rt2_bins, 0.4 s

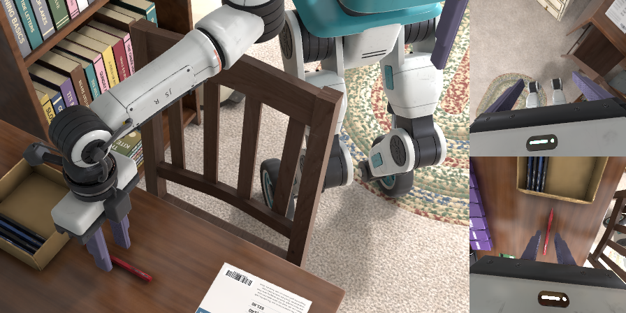R 473 -657 31, 3 -3 -100, -72 69 -4, 36. L 434 -77 273, 0 0 -100, 0 -100 0, 128. Camera 961 -578 802, -62 15 -77, 25 97 -1

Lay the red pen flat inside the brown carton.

0 128 128 116 128 128 128 183 128 128 128 128 128 128 0
